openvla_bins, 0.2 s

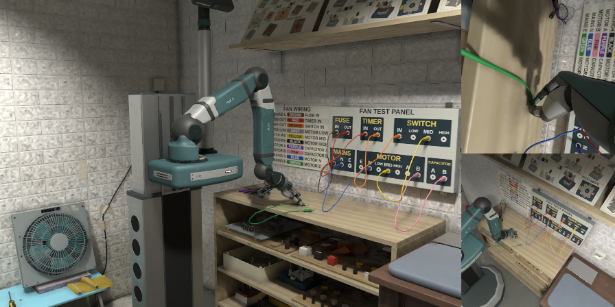R 294 207 1737, 71 70 -8, 24 -14 96, 0, tips 15 37 124, 16 58 125, 7 44 65. Base. Camera 457, -1 -99 -14

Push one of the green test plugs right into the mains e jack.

131 127 140 124 118 109 0 128 127 129 128 128 129 128 128 128 128 128 128
